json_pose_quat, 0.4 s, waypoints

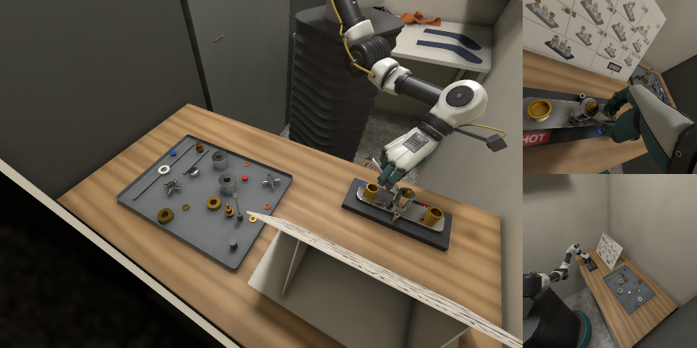R 561 -319 96, -5 -2 -100, 2 -100 2, 22, tips 14 28 125, 24 65 125, 6 65 125, -10 43 56, -22 42 51. Base. Camera 747 -781 589, -58 28 -76, 47 88 -4
{"arm": {"position": [0.561, -0.319, 0.096], "rotation": [0.009, 1.000, 0.008, -0.027], "gripper": 0.022, "thumb": [0.014, 0.028, 0.125], "index": [0.024, 0.065, 0.125], "middle": [0.006, 0.065, 0.125], "ring": [-0.010, 0.043, 0.056], "little": [-0.022, 0.042, 0.051]}, "base": [0.000, 0.000, 0.000]}

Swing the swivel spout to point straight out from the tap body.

{"arm": {"position": [0.560, -0.319, 0.095], "rotation": [0.008, 1.000, 0.008, -0.027], "gripper": 0.031, "thumb": [0.015, 0.024, 0.125], "index": [0.024, 0.069, 0.125], "middle": [0.007, 0.070, 0.125], "ring": [-0.010, 0.041, 0.062], "little": [-0.021, 0.039, 0.058]}}
